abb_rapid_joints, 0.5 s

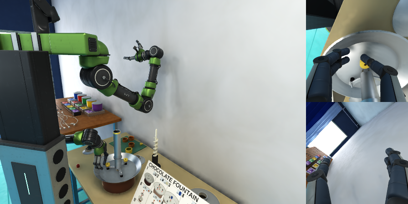R joints 31 51 116 102 -108 24, 564 -242 826, 62 73 29, 33 -58 75, 126, tips 0 -75 146, 12 74 147, -12 74 147. L joints -88 -1 104 -39 -90 -103, 158 -175 134, -1 -7 -100, 99 -14 0, 25, tips 0 17 143, 12 -25 146, -12 -25 147. Torso joints 675. Base. Camera -674 -650 810, 94 18 -28, 20 -98 2
T_ROB_R: MoveAbsJ [31.4,50.8,115.5,101.6,-108.0,24.1], vmax, fine, tool0;
T_ROB_R: g_MoveTo 126.1;
T_ROB_R: Set_thumb [0.0,-74.9,145.6];
T_ROB_R: Set_index [11.5,73.7,146.7];
T_ROB_R: Set_middle [-11.5,73.7,146.7];
T_ROB_L: MoveAbsJ [-88.5,-1.3,103.6,-38.8,-90.5,-102.6], vmax, fine, tool0;
T_ROB_L: g_MoveTo 24.6;
T_ROB_L: Set_thumb [0.0,16.8,143.1];
T_ROB_L: Set_index [11.5,-24.9,146.4];
T_ROB_L: Set_middle [-11.5,-24.8,146.6];
Set_torso [674.9];
Set_base [0.0,0.0,0.0];

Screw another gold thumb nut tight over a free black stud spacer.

T_ROB_R: MoveAbsJ [31.4,50.8,115.8,101.7,-108.0,24.4], vmax, fine, tool0;
T_ROB_R: Set_index [11.5,73.6,146.8];
T_ROB_R: Set_middle [-11.5,73.6,146.8];
T_ROB_L: MoveAbsJ [-86.0,1.9,100.0,-38.3,-88.5,-104.1], vmax, fine, tool0;
T_ROB_L: g_MoveTo 35.4;
T_ROB_L: Set_thumb [0.0,26.7,145.6];
T_ROB_L: Set_index [11.5,-24.6,146.3];
T_ROB_L: Set_middle [-11.5,-24.2,146.6];
Set_base [0.5,-0.4,0.0];
